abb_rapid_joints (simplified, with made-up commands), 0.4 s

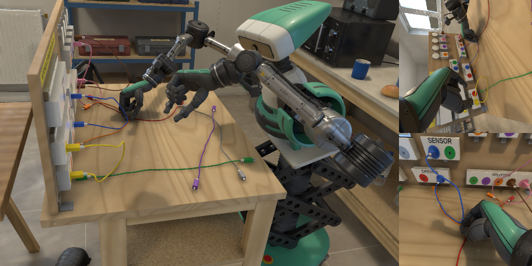R joints 133 44 -108 110 65 -49 105, 632 -35 12, 14 54 -83, 97 -24 0, 0, tips 16 41 122, 16 56 124, 7 43 72, -10 40 64, -21 39 58. L joints 150 80 -93 118 98 -64 -41, 551 268 182, 66 25 -71, -35 94 1, 18, tips 14 -23 124, 15 -70 125, 7 -43 74, -10 -40 66, -21 -39 59. Torso joints 89. Base. Camera 715 1016 569, -26 -83 -50, -96 25 9
T_ROB_R: MoveAbsJ [132.8,44.1,-107.7,109.9,64.8,-49.4,105.3], v10, fine, tool0;
T_ROB_R: g_MoveTo 0.0;
T_ROB_R: Set_thumb [16.4,41.0,122.1];
T_ROB_R: Set_index [16.3,56.0,123.8];
T_ROB_R: Set_middle [6.6,43.2,72.3];
T_ROB_R: Set_ring [-9.7,40.5,64.1];
T_ROB_R: Set_little [-21.5,39.0,57.7];
T_ROB_L: MoveAbsJ [149.8,79.7,-92.9,118.3,98.5,-64.4,-41.1], v10, fine, tool0;
T_ROB_L: g_MoveTo 18.3;
T_ROB_L: Set_thumb [14.5,-23.5,124.3];
T_ROB_L: Set_index [15.2,-70.1,125.2];
T_ROB_L: Set_middle [6.5,-43.4,73.9];
T_ROB_L: Set_ring [-10.0,-40.1,65.8];
T_ROB_L: Set_little [-21.4,-39.1,59.5];
Set_torso [88.5];
Set_base [0.0,0.0,0.0];

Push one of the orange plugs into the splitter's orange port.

T_ROB_R: MoveAbsJ [133.5,41.2,-107.3,115.6,64.3,-48.5,107.1], v200, fine, tool0;
T_ROB_R: Set_thumb [14.7,36.8,123.5];
T_ROB_R: Set_index [15.6,59.0,124.2];
T_ROB_R: Set_middle [6.6,43.2,68.3];
T_ROB_R: Set_ring [-9.7,40.1,60.2];
T_ROB_R: Set_little [-20.5,40.0,54.7];
T_ROB_L: MoveAbsJ [149.6,79.7,-93.0,118.3,98.4,-64.2,-41.2], v10, fine, tool0;
T_ROB_L: g_MoveTo 18.5;
T_ROB_L: Set_thumb [14.6,-23.4,124.3];
T_ROB_L: Set_index [15.0,-69.8,125.8];
T_ROB_L: Set_middle [6.5,-44.0,74.4];
T_ROB_L: Set_ring [-10.3,-40.2,65.1];
T_ROB_L: Set_little [-21.4,-39.3,59.4];
